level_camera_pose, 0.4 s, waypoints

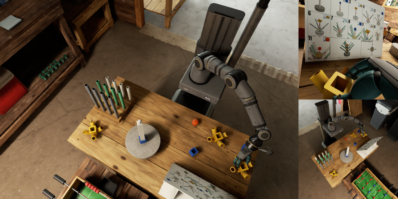R 486 1116 217, 13 88 -45, -96 0 -27, 40, tips 14 13 105, 18 65 106, 3 65 106. Base. Camera 1918, -3 87 50, 100 3 0
R621779304513588455404500473040t500500500i500500500m500500500 B500500500

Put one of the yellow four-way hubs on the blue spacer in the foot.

R599762325504584446402494484025t501511499i500495499m500493499
